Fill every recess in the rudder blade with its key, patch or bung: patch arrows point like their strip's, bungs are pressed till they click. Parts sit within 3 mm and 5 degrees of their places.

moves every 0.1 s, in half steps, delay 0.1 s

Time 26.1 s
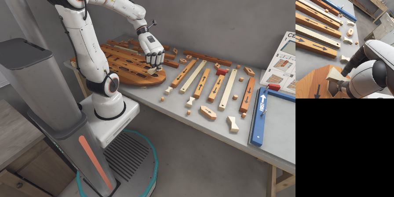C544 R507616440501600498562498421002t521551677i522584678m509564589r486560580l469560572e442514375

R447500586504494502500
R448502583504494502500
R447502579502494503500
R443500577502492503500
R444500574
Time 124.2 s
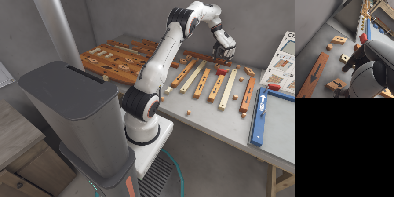C544 R619624473499600499577500436033t521529677i522604678m509562605r486557594l470555585e531547407

hold
hold
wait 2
R497498499
R496498500
hold
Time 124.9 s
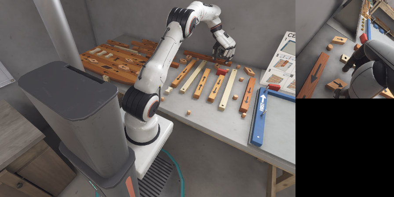C544 R619624474500600500577500437033t521529677i522604678m509562605r486557594l470555585e531546407

hold
hold
R498508497502500499500t500507500i499494500
R496518493
R494528494t500506500i500493500
R496530498500498500500t500504500i500493500
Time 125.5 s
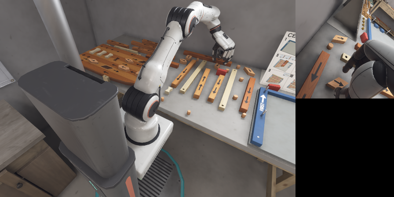C544 R619626473500600500577500436026t521534677i521600679m509562605r486557594l470555585e530546406

R498526497t500504500i500493500
R498516497t500504500i500493499
R499506498t500504500i501493500
Rt500500499i500497500
Rt500505498i500493498m500500499r500500498l501500499
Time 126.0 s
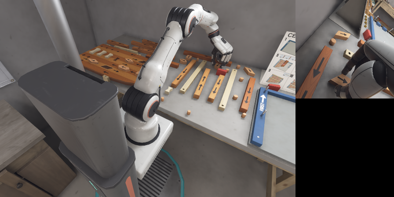C544 R618632473500600500578500437017t521539677i522592678m509561605r486557594l470555585e531546407

Rt501511497i501489496m500500496r500500496l501501496
Rt501515497i502487496m500500495r500500496
Rm500500495r500500496l501501496
R501496497m500500495r500500496l501501496
R499490498m500500496r500500496
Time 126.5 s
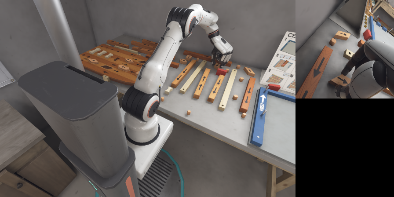C544 R618632473500600500578500437015t521539676i522589678m509562600r486557589l470556580e531546407

R499478498m500500496r499501496l500501497
R496456498m500500496r499501496l500501497
R493440497500498500500
R476438499500492500500m500500496r500501496l500501497
R452446500500484500500
